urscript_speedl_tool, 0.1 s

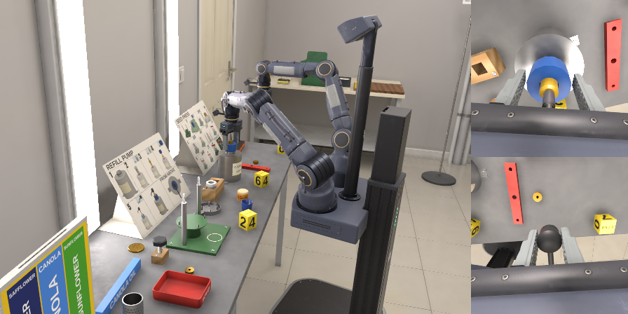R 154 619 2288, 0 100 0, 24 0 97, 31. L 1 723 2059, 0 100 0, 61 0 79, 66. Base. Camera 1667, 1 35 94, 100 -3 0

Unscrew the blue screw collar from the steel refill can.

speedl(in_tool([0.000, 0.000, 0.000, 0.00, 0.00, 0.00]), a=5) # right
rq_move(255) # right
speedl(in_tool([0.000, 0.000, 0.000, 0.01, 0.00, 0.13]), a=5) # left
rq_move(102) # left
set_base([0.000, 0.000, 0.00])
